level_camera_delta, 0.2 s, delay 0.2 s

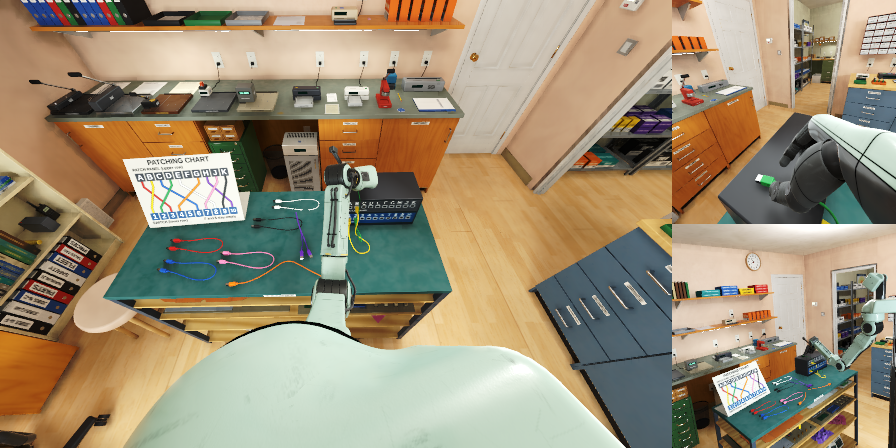R 89 600 696, -15 79 60, 97 0 24, 14, tips 19 33 149, 21 80 150, 8 53 89, -13 48 80. Base. Head -31 52. Camera 1676, 0 79 62, 100 0 0

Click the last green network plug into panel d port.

R496530522500499500501t500500500i500500500m500500500r500500500 B500500500
